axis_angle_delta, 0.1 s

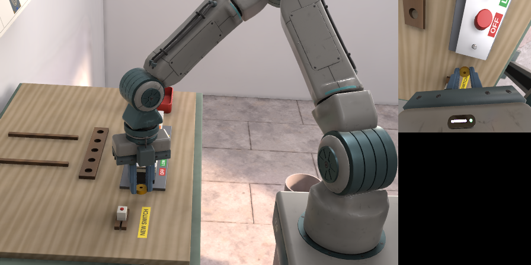R 452 -139 922, 0 0 -100, -95 -32 0, 23. Base. Camera 378 915 1661, -3 -87 -50, -100 1 5

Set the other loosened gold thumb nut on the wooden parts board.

position: 0.0 0.0 -1.8; rotation: 0.00 0.00 -1.00 9.0; gripper: 0.0
base: 0.0 0.0 0.0
